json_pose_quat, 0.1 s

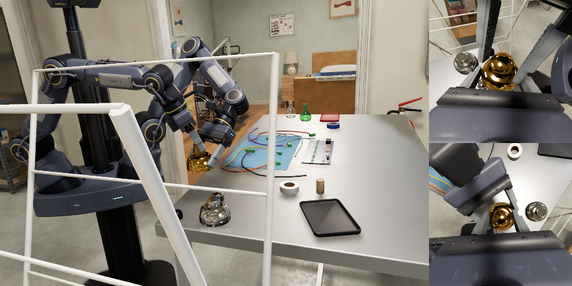R 364 344 169, 0 42 -91, 100 0 0, 52. L 363 343 119, 36 -67 -65, -88 -48 0, 84. Camera 1280 199 466, -93 19 -30, 23 97 -9
{"right": {"position": [0.364, 0.344, 0.169], "rotation": [0.152, -0.692, -0.689, -0.150], "gripper": 0.052}, "left": {"position": [0.363, 0.343, 0.119], "rotation": [0.215, 0.780, -0.463, 0.361], "gripper": 0.084}}

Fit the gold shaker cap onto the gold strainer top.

{"right": {"position": [0.364, 0.344, 0.167]}, "left": {"gripper": 0.073}}
